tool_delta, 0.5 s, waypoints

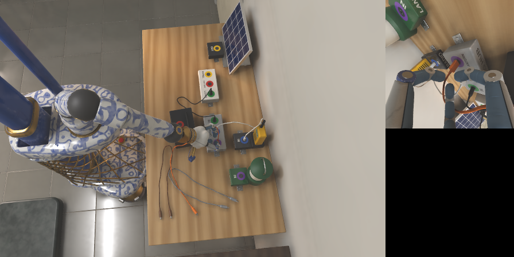R 70 1149 416, 66 74 15, -49 26 83, 19, tips 0 -18 132, 15 9 132, -15 9 133. Base. Camera 2034, -2 93 38, 100 2 0

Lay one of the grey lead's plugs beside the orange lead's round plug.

R489474438503511448506t500497500i502501500m497501500 B500500500
